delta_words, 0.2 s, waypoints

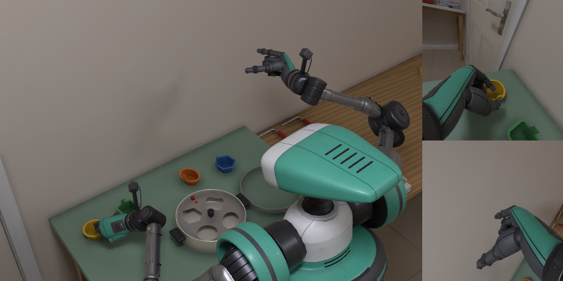R 111 922 1444, -94 8 33, 34 3 94, 72, tips 15 -12 123, 15 106 124, 6 44 75, -10 40 66, -21 39 60. L -360 1370 1226, -36 64 67, 88 0 48, 11, tips 15 -28 124, 15 -65 125, 6 -44 74, -10 -40 66, -21 -39 59. Base. Camera 2286, -1 65 76, 100 2 0

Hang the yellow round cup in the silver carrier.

R right 0 close 1t500500500i500500500m500499500r500500500l500500500 L left 5 down 13 away 9 tipaway 0 close 6t500495500i500504500m500500499r500501499l500500500 B500500500
